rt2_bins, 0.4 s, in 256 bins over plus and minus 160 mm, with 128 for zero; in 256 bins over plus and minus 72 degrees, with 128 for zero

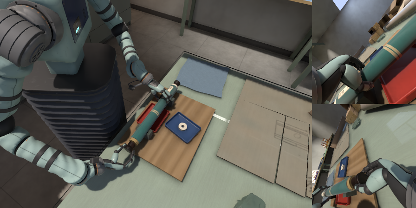R 243 -304 65, 49 87 0, 67 -38 -63, 28, tips 13 19 104, 18 60 105, 3 59 105. L 389 -46 70, 37 -21 -90, -78 45 -43, 38, tips 12 -14 104, 17 -65 105, 3 -66 105. Base. Camera 336 -618 753, 2 63 -78, 100 1 3

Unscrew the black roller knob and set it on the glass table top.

0 128 128 128 131 133 128 157 128 118 130 129 136 130 128 132 129 128 128 128 128 128 128 179 128 128 128 128 128 128 128 128 128 128 128 128
